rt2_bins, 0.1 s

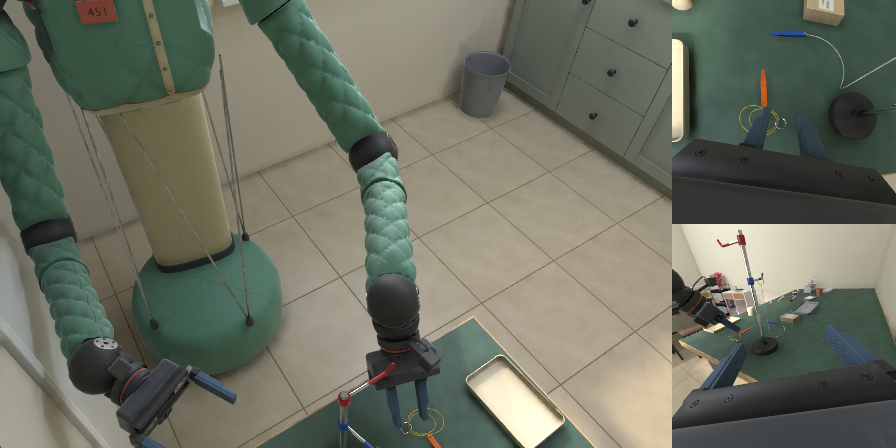R 859 -54 141, 75 66 -7, 66 -74 13, 110. L 928 265 55, 59 -6 -81, -10 -99 1, 37. Camera 1233 7 950, -63 25 -74, 37 93 0

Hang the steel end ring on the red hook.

0 128 128 128 128 128 128 0 129 128 127 128 128 128 169
